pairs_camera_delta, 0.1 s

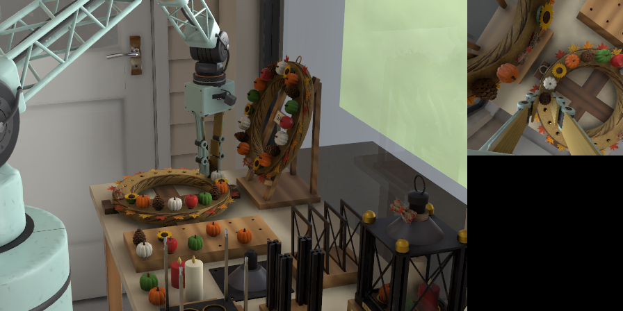R -67 26 2192, -1 94 34, -72 23 -66, 29. Base. Camera 858, 1 -94 -35

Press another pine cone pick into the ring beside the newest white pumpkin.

position x=+0 y=+11 z=+4 rotation rx=+0.2 ry=+0.0 rz=-0.1 grip=-29 | base forward=+0 left=+0 turn_left=+0.0
